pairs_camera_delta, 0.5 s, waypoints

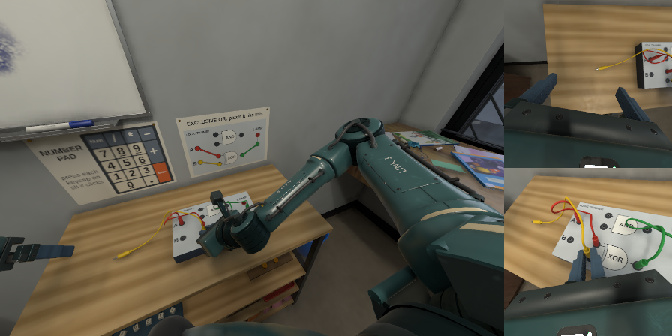R -131 182 481, -62 28 74, 59 -46 67, 10. L -429 170 327, -7 42 90, 99 -7 11, 110. Base. Camera 1288, 0 -81 -58

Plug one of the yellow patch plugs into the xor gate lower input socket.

R: position x=+0 y=+21 z=+16 grip=-10 | L: position x=+0 y=+0 z=+0 | base forward=+0 left=+0 turn_left=+0.0
